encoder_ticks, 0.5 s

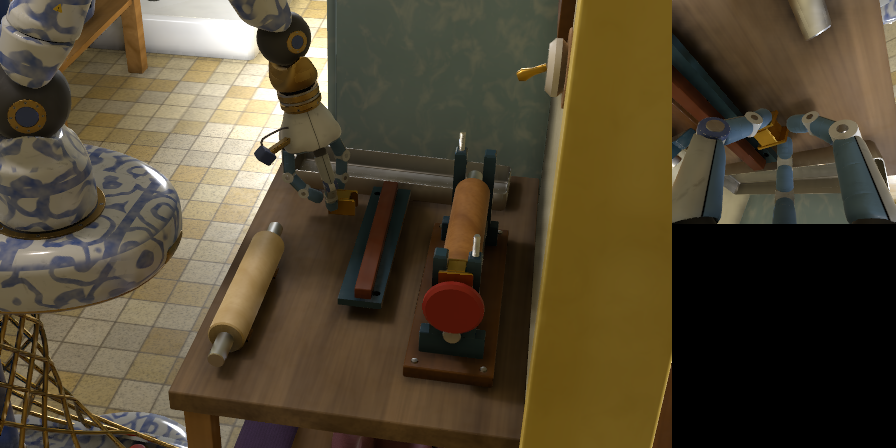R joints -27 20 2 129 -21 20 -73, 419 171 51, 23 0 -97, -51 85 -11, 23, tips 0 -24 147, 11 6 142, -19 12 147. Torso joints 472. Base. Camera 726 -1081 840, -19 82 -55, 97 22 0
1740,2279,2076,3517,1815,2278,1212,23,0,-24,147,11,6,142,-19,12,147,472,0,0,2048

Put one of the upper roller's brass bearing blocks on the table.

1747,2301,2080,3512,1821,2269,1210,8,0,-15,143,11,6,142,-12,1,142,472,0,0,2048
